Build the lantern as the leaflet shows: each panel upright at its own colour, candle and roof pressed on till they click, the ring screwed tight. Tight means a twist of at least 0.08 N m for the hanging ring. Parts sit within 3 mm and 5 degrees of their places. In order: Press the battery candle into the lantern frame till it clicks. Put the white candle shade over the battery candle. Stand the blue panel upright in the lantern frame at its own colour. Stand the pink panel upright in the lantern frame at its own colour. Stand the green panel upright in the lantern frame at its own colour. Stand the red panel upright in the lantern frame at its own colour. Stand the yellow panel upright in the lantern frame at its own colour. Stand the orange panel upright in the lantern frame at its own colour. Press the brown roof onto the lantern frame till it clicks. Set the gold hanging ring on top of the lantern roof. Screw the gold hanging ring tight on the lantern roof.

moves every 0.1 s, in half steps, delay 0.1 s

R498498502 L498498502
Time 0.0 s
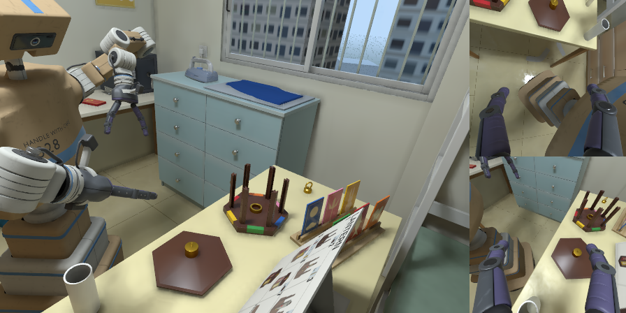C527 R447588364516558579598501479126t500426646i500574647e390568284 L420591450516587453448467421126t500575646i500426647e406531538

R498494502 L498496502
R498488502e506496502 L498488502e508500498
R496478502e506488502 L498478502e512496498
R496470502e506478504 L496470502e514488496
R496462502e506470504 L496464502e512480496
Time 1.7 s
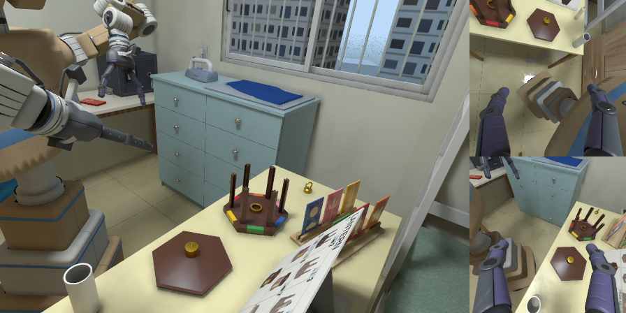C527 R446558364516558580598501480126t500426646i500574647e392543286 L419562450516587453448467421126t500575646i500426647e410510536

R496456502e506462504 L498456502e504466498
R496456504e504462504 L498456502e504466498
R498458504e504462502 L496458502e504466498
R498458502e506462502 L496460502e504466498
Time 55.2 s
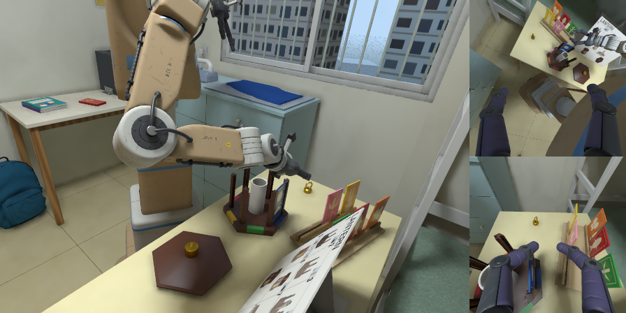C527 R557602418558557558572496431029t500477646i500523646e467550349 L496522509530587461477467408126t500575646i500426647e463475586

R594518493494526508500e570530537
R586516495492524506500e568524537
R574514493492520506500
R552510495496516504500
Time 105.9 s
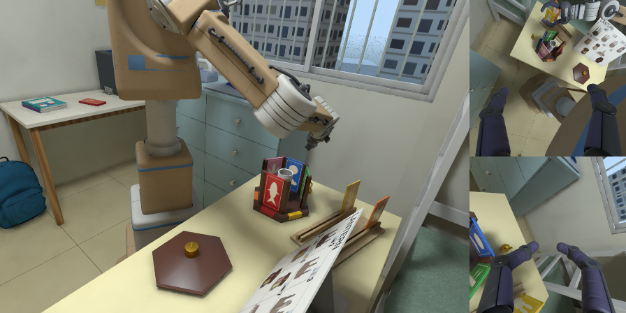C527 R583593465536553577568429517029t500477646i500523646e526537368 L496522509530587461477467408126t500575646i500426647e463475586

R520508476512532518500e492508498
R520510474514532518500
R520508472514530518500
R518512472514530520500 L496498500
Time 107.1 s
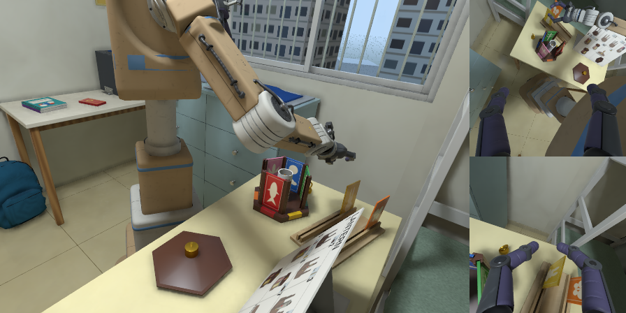C527 R597601446561551560579468448029t500477646i500523646e518545365 L496522509530587461477467408126t500575646i500426647e463475586

R512514462516532514500
R514514460518532514500
R512514460518530514500
R512512462516528514500e494506502
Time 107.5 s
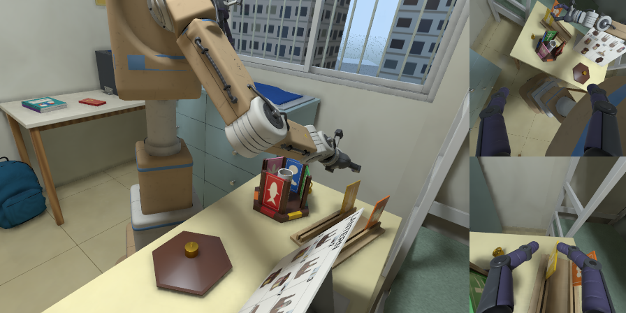C527 R601605438568551553568483429029t500477646i500523646e514548365 L496522509530587461477467408126t500575646i500426647e463475586

R510510468514526512500e498504502
R506506476510520508500e498504504
R502504486506512506500
R500500494504506502500
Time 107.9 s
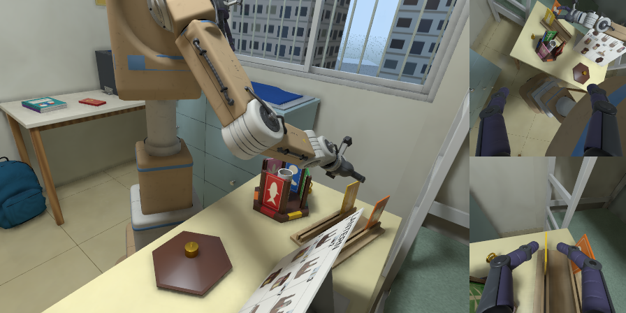C527 R603607431572553546556496417029t500477646i500523646e513549364 L496522509530587461477467408126t500575646i500426647e463475586

hold
hold
R498496500498500500500
hold
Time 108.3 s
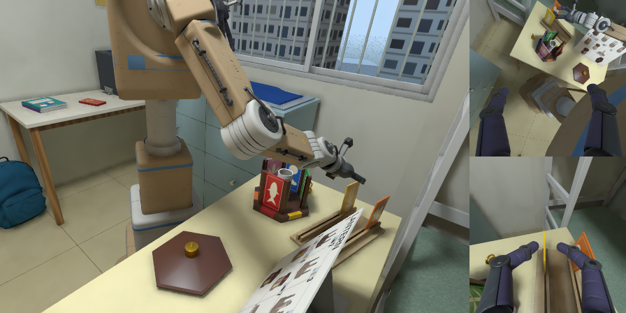C527 R603608431572553545555497416029t500477646i500523646e512549365 L496522509530587461477467408126t500575646i500426647e463475586

hold
R506508506t500496500i500503500
R516518512
R520528516t500497500i500503500
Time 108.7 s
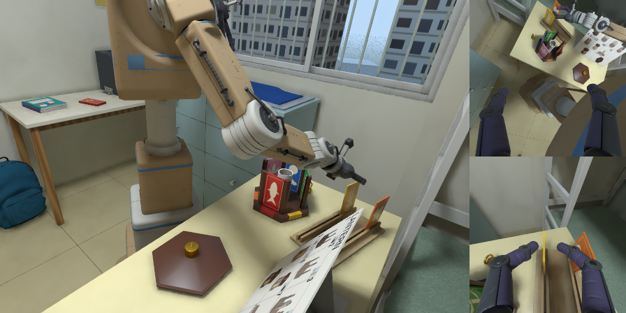C527 R604609431572553545555497416033t500475646i500524646e513549366 L496522509530587461477467408126t500575646i500426647e463475586

R516532514
R510532508
R506526504
R500518502
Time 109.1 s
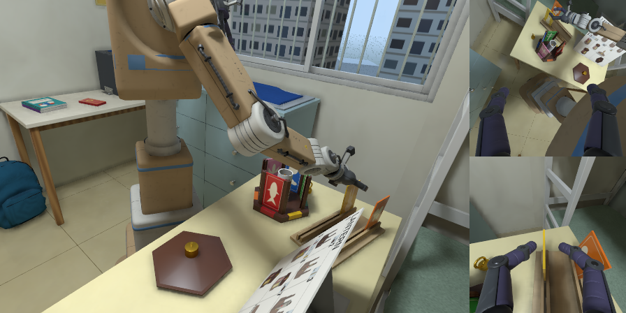C527 R608617434572553545555497417036t500473646i500526646e515552374 L496522509530587461477467408126t500575646i500426647e463475586

R500510502
hold
hold
hold
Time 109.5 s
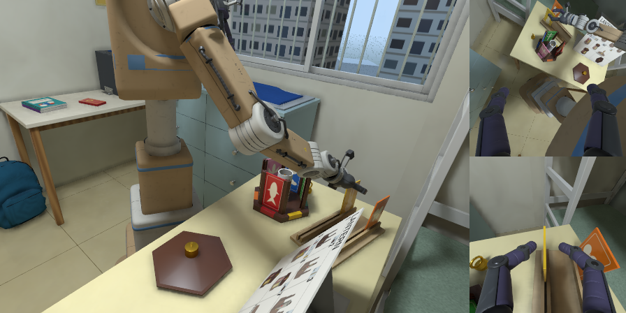C527 R609619434572553545555497416036t500473646i500526646e516553377 L496522509530587461477467408126t500575646i500426647e463475586

hold
hold
R498498498
hold
R498496498
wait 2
Rt500505500i500495500
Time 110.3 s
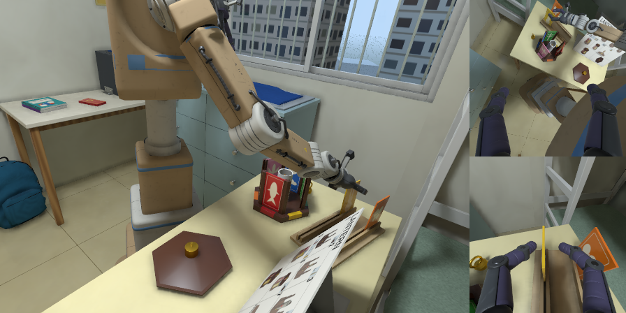C527 R609619434572553545555497416036t500473646i500526646e516553377 L496522509530587461477467408126t500575646i500426647e463475586

hold
Rt500505500
Rt500505500i500495500
Rt500505500i500495500
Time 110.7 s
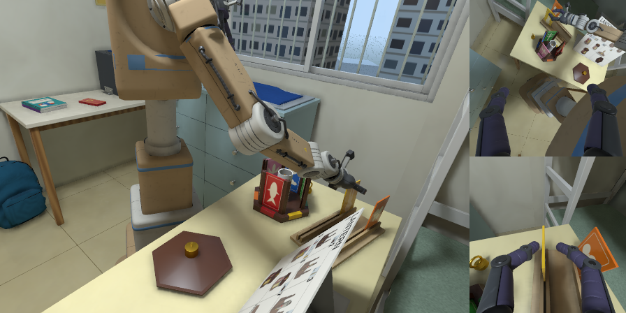C527 R609619434572553545555497416026t500479646i500521646e516553377 L496522509530587461477467408126t500575646i500426647e463475586

Rt500505500
Rt500505500i500495500
Rt500505500i500495500
Rt500505500i500495500
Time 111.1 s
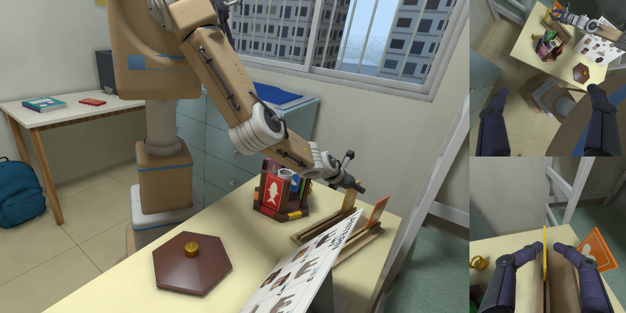C527 R609619434572553545555497416013t500486646i500515647e516553377 L496522509530587461477467408126t500575646i500426647e463475586

Rt500505500i500495500
Rt500505500i500495500
Rt500505500i500495500
Rt500505500i500495500
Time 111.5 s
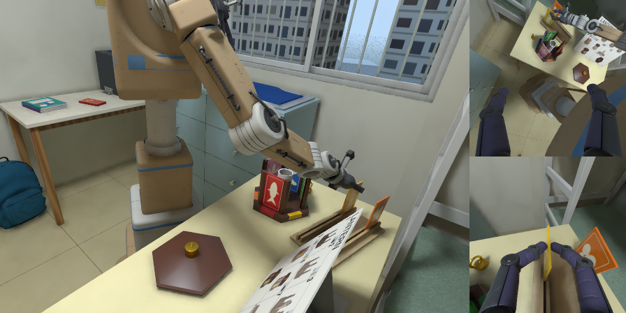C527 R609619434572553545555497416003t500491646i500511647e516553377 L496522509530587461477467408126t500575646i500426647e463475586

Rt500504498i500493497
Rt500513493i500479489
Rt500522486i500467478
R496494500t500524485i500465476
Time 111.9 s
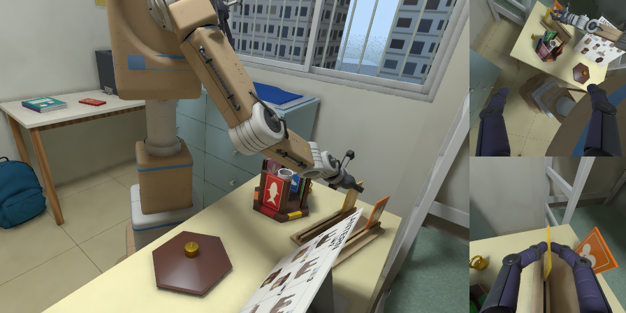C527 R609619434572553545555497416000t500493646i500508646e516553377 L496522509530587461477467408126t500575646i500426647e463475586

R496482500t500524485i500465476
R498464500
R498440504t500523486
R494420510
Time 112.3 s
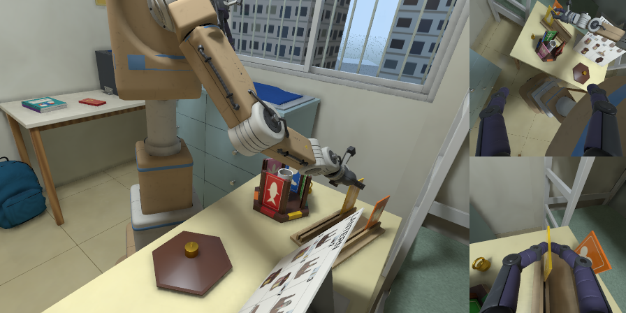C527 R609615434572553545555496416000t500494645i500508646e515552375 L496522509530587461477467408126t500575646i500426647e463475586

R488410522e508474464
R482406534502498500500
R470404538502500500500
R458406536500502500500
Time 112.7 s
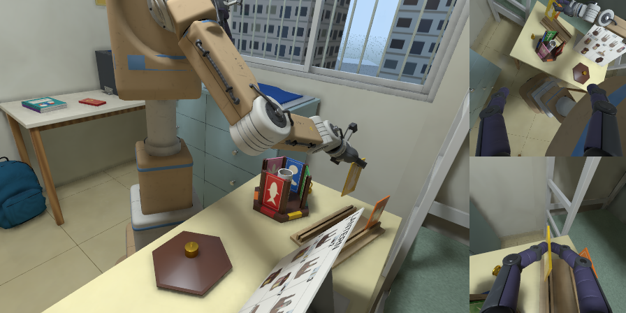C527 R606597439572553545555497416000t500494645i500508646e516548367 L496522509530587461477467408126t500575646i500426647e463475586

R440416527500506500500
R426426517500510500500e488492476
R414444501500512500500e478496472
R408460489500514500500e468502472
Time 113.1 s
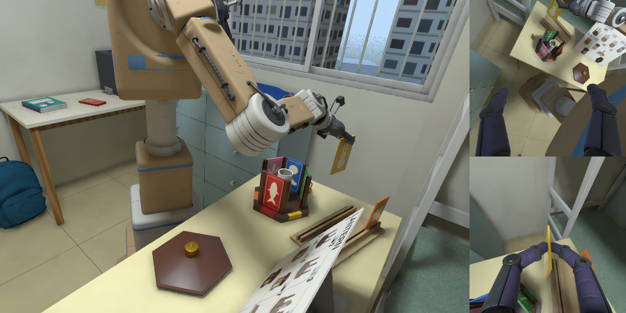C527 R593580443574553541550497414000t500494645i500508646e514545362 L496522509530587461477467409126t500575646i500426647e463475586

R402480479502514498500e456510472
R402496471500514498500
R402510463500514500500
R410516459500514500500
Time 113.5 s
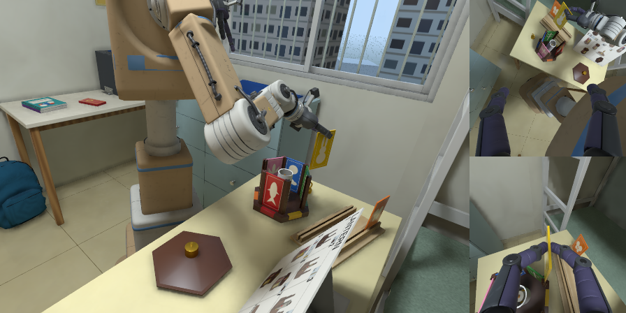C527 R573577438578553535542497409000t500494645i500508646e506547355 L496522509530587461477467409126t500575646i500426647e463475586

R428518461498512498500
R452514472
R478508486498506498500
hold
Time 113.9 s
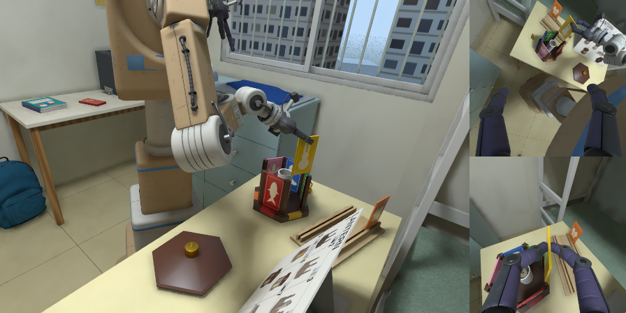C527 R560580431579553530537497407000t500494645i500508646e490556357 L495522509530587461477467409126t500575646i500426647e463475586

hold
hold
R498498498
hold
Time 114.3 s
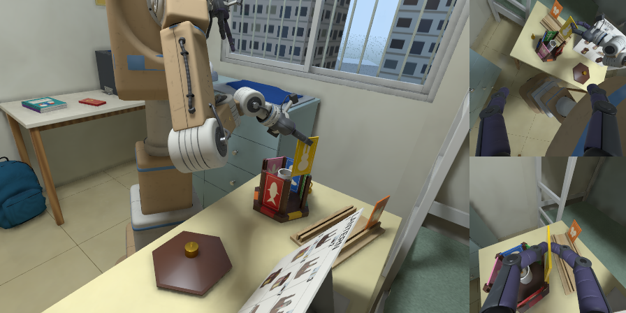C527 R560580431580553529536497407000t500494645i500508646e489556358 L496522509530587461477467408126t500575646i500426647e463475586

R494500498500500498500
R490502498500500494500
R488506498500500492500
R488506498502500490500
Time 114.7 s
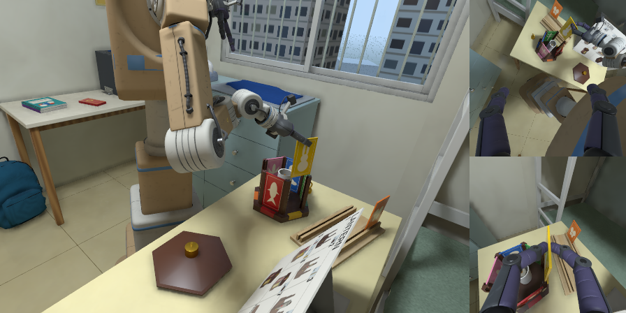C527 R559581431581551529536496407000t500494645i500508646e488556358 L496522509530587461477467408126t500575646i500426647e463475586

R490508498502502492500
R492510498
R494510500
R494506498
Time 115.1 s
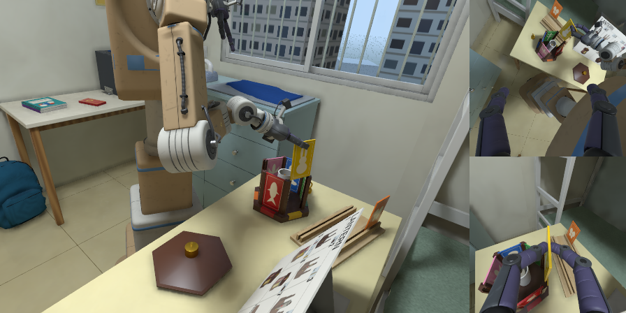C527 R558583430583547529535496406000t500494645i500508646e484557358 L496522509530587461477467408126t500575646i500426647e463475586

R496502498498500502500
R500504500498500506500
R504504502498500506500
R502502502
